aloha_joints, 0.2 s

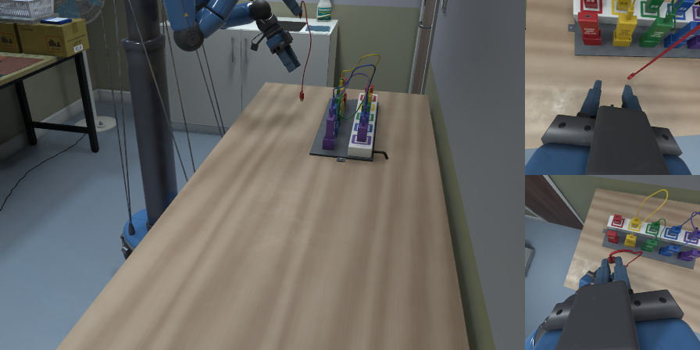R joints -37 4 139 -8 -104 7, 437 14 1199, 58 27 -77, 42 -91 0, 12. L joints -33 -15 119 -14 -71 24, 428 49 1002, 58 -11 -81, -17 -99 1, 40. Torso joints 835. Base. Camera 732 -1623 1478, -21 85 -48, 97 24 0
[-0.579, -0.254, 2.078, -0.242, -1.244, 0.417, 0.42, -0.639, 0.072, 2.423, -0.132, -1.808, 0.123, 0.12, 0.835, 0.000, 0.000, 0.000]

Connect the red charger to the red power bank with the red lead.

[-0.570, -0.254, 2.076, -0.227, -1.236, 0.391, 0.42, -0.639, 0.072, 2.423, -0.132, -1.808, 0.123, 0.00, 0.835, 0.000, 0.000, 0.000]
